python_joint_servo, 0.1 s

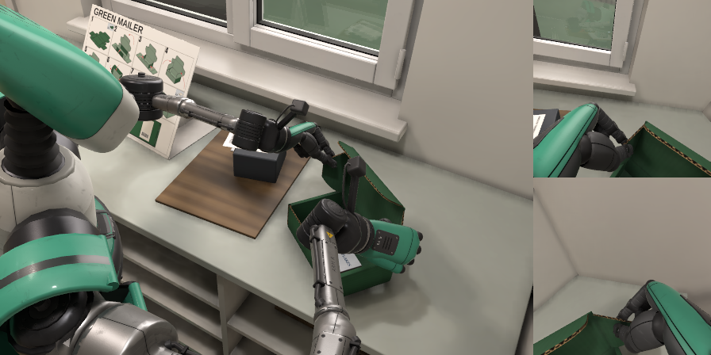R joints 113 53 -111 118 33 -66 150, 608 -146 949, 55 47 -69, 65 -76 0, 0, tips 14 40 123, 17 50 125, 6 45 63, -10 43 56, -22 41 51. L joints 72 41 -66 116 18 -87 132, 600 92 947, 57 -44 -70, -61 -79 0, 0, tips 18 -40 124, 16 -52 126, 6 -45 63, -10 -43 56, -22 -42 51. Torso joints 199. Base. Camera 136 -596 1618, 31 68 -66, 91 -41 1
right.servo_j([1.968, 0.929, -1.931, 2.067, 0.568, -1.151, 2.617])
right.gripper.move(0.000)
right.move_thumb(0.014, 0.040, 0.123)
right.move_index(0.017, 0.050, 0.125)
right.move_middle(0.006, 0.045, 0.063)
right.move_ring(-0.010, 0.043, 0.056)
right.move_little(-0.022, 0.041, 0.051)
left.servo_j([1.251, 0.713, -1.158, 2.033, 0.313, -1.522, 2.306])
left.gripper.move(0.000)
left.move_thumb(0.018, -0.040, 0.124)
left.move_index(0.016, -0.052, 0.126)
left.move_middle(0.006, -0.045, 0.063)
left.move_ring(-0.010, -0.043, 0.056)
left.move_little(-0.022, -0.042, 0.051)
torso.move(0.199)
base.move(0.000, 0.000, 0.000)

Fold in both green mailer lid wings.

right.servo_j([1.955, 0.885, -1.919, 2.068, 0.566, -1.194, 2.649])
right.move_thumb(0.020, 0.060, 0.114)
right.move_index(0.022, 0.025, 0.112)
right.move_ring(-0.011, 0.042, 0.056)
right.move_little(-0.021, 0.041, 0.051)
left.servo_j([1.253, 0.664, -1.165, 2.021, 0.298, -1.560, 2.324])
left.gripper.move(0.001)
left.move_thumb(0.019, -0.065, 0.112)
left.move_index(0.022, -0.025, 0.112)
left.move_middle(0.006, -0.044, 0.063)
left.move_ring(-0.011, -0.042, 0.056)
